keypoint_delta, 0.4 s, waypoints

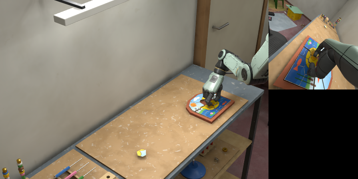R 398 1196 1698, 0 100 0, -69 0 -72, 18, tips 23 30 129, 23 80 131, 8 54 76, -14 51 67. Base. Camera 1227, -1 54 84, 100 2 0

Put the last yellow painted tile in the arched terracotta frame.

R501500500500500499500500499t500499500i500501500m500500500r500500500 B500500500
